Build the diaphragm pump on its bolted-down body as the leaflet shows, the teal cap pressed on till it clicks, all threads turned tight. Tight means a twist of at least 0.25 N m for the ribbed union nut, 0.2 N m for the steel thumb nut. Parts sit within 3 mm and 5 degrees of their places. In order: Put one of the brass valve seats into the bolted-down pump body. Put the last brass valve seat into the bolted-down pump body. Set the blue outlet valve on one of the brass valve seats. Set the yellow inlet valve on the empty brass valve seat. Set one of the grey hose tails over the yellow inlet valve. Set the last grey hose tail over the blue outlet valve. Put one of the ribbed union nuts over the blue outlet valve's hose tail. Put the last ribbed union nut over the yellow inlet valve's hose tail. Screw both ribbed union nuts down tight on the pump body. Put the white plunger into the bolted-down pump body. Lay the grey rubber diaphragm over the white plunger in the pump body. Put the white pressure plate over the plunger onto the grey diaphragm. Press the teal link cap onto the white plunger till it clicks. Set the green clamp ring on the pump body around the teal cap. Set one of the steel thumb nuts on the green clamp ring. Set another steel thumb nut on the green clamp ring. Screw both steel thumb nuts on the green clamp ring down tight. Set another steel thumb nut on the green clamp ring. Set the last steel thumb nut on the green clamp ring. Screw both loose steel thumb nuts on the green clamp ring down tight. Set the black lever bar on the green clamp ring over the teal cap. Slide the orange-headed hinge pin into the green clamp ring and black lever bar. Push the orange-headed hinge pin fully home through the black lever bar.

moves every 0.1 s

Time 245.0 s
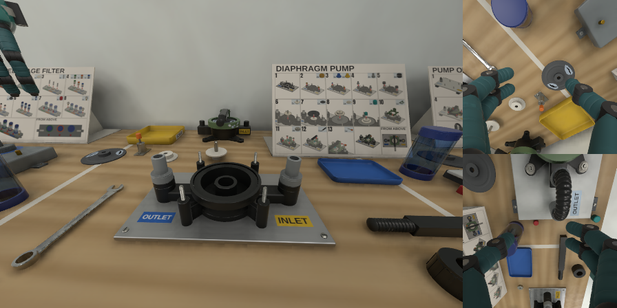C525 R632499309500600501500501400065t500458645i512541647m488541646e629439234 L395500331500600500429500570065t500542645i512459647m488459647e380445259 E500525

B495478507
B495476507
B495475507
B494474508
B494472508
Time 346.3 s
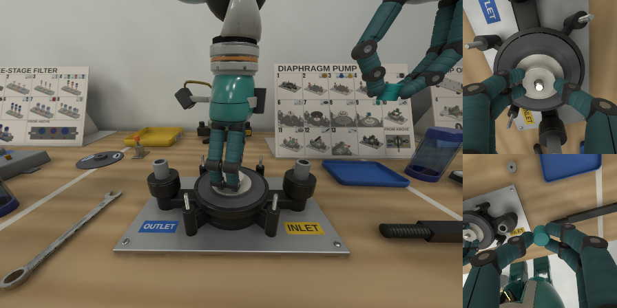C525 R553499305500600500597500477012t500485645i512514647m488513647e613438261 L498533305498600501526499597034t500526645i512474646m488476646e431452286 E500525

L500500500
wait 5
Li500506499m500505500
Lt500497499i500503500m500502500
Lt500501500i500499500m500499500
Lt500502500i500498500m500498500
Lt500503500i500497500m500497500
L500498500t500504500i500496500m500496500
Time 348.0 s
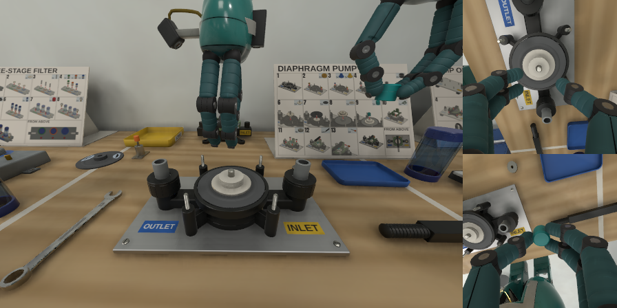C525 R552499305500600500597500477012t500485645i512514647m488513647e612438262 L495512306498600502518499598041t500529645i512471647m488471647e427443284 E500525

R466506499500501500500 L454478504500487500500
R451509499 L444489505500486499500
R443510500 L442494504499486499500
R440511499e455500529 L442496504499486500500e455495476
R441511499e452500526 L443496505500487500500
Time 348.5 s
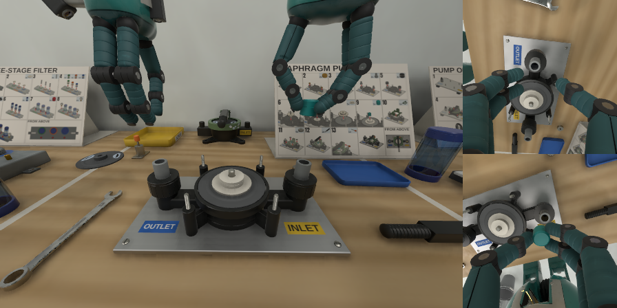C525 R524505304500600500597500476012t500485645i512514647m488513647e594439276 L465506307499600501491499600040t500529645i512472647m488471647e402438273 E500525

R442513498e451504523 L443495505500487500500
R445518498e451508520 L442496504499486500500
R455526499 L442495505500486500500
R470534499 L443495505500487501500
R486534500 L443495504500487501500
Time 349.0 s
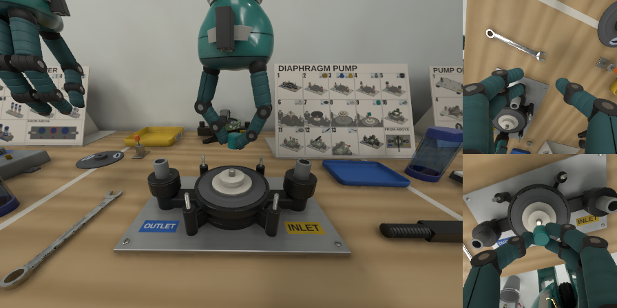C525 R501516304501600500597499476012t500485645i512514647m488513647e571445285 L436504309500600501468499595040t500529645i512472647m488471647e383439257 E500525

R496527500 L443495504500486500500
R500515500 L442495505500486500500
R500504500 L443496505500487500500e486499477
L442495505500487500500
L443495505500486500500
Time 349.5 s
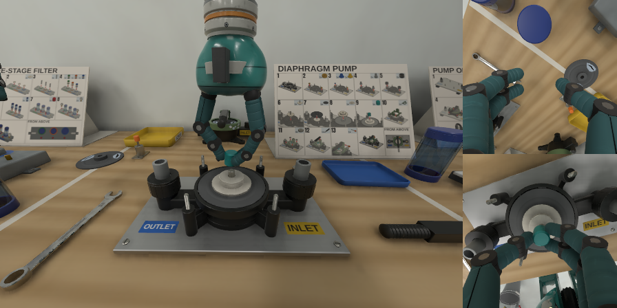C525 R500524304500600500597500476012t500485645i512514647m488513647e569449286 L400501311501600501443500582040t500529645i512472647m488471647e373440243 E500525

L446497504499487501500
L452496504500489501500
L463497503500491501500
L473498502500493500500
L486499501
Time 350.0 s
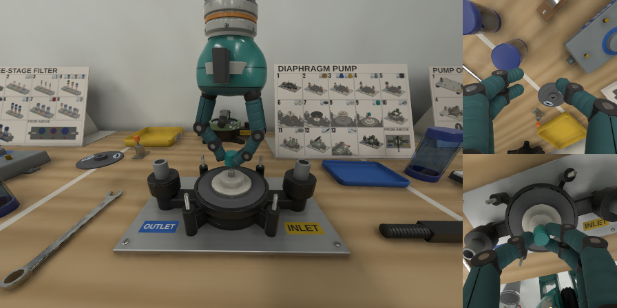C525 R500524304500600500597500476012t500485645i512514647m488513647e570449286 L379500312501600500429501570040t500529645i512472647m488472647e370442239 E500525

hold
hold
hold
hold
R500501500
R500503499500500499500
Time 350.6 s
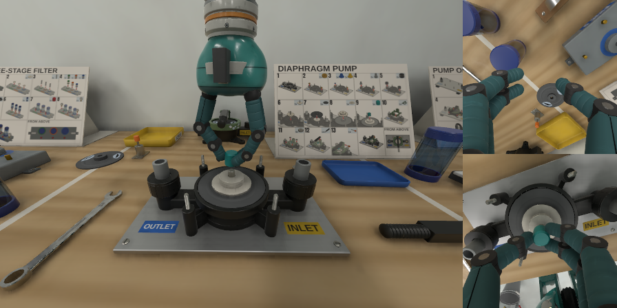C525 R500524304500600500597500476012t500485645i512514647m488513647e570449286 L379500312501600500429500571040t500529645i512472647m488472647e370442238 E500525

R500504499
R500505499500500499500
R500505499
R500505500
R500505500
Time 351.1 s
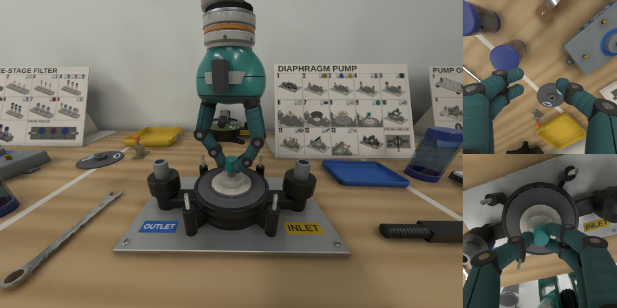C525 R500526303502600500597498476012t500485645i512514647m488513647e569450287 L379500312501600500429500571040t500529645i512472647m488472647e370442238 E500525

R500505500
R500505500
R500506500
R500505500
R500503500
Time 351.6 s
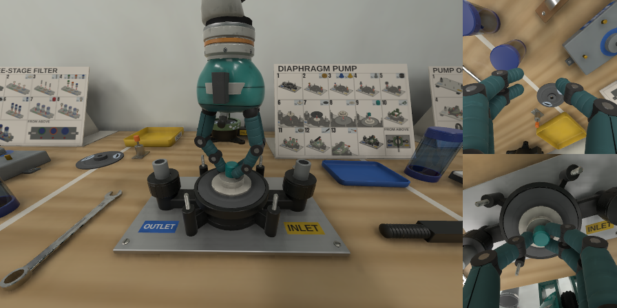C525 R500529304502600500597498476012t500485645i512514647m488513647e568452287 L379500312501600500429500571040t500529645i512472647m488472647e370442238 E500525

R500500500
hold
hold
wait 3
R500501500t500519491i500485494m500487495
R500502500t500521490i500483493m500485494
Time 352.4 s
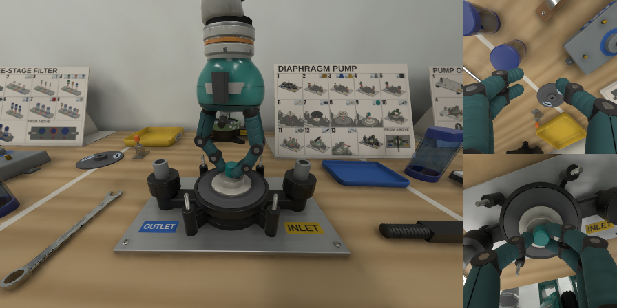C525 R500529303502600500597498476012t500485645i512514647m488513647e568451287 L379500312501600500429500571040t500529645i512472647m488472647e370442238 E500525

R500504500i500482493
R500505500t500521490
R500506500
R501507500
R501508500
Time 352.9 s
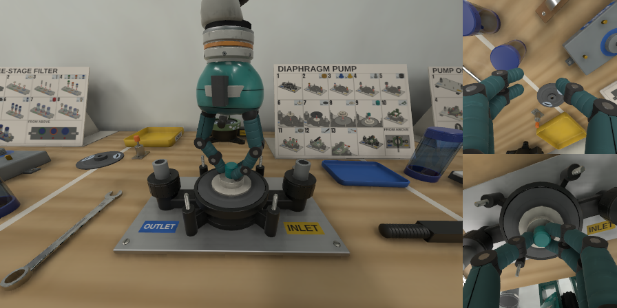C525 R500530304502600500597499476011t500486645i512514646m488512646e568452287 L379500312501600500429500571040t500529645i512472647m488472647e370442239 E500525

R501508500
R501509500
R501500500
Ri500483493m500484493 L500500501
hold
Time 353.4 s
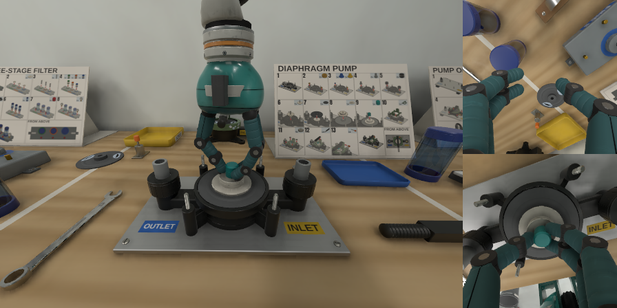C525 R500529303502600500597498476010t500486644i512515647m488512647e568452287 L379500312501600500429501571040t500529645i512472647m488472647e370442239 E500525

hold
hold
hold
R501499500
R501498500
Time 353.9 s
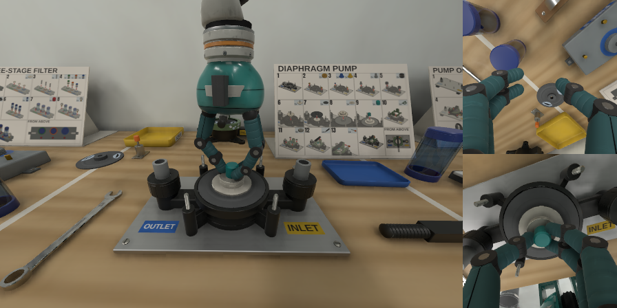C525 R500529303502600500597498476010t500486644i512515647m488512647e569452287 L379500312501600500429500571040t500529645i512472647m488472647e370442238 E500525

R500497500
R500497500
hold
hold
hold
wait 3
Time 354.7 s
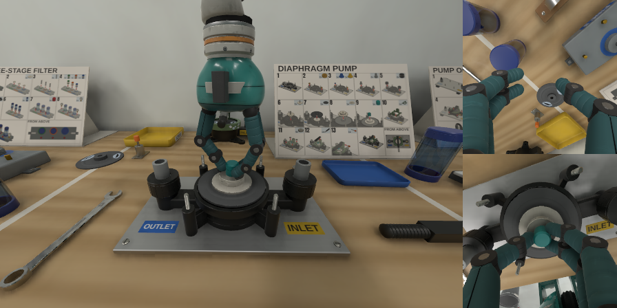C525 R500529303502600500597499476010t500486644i512515647m488512647e569452287 L379500312501600500429500571040t500529645i512472647m488472647e370442238 E500525

R500501500
R500503500
R501504499
hold
R500500500
hold
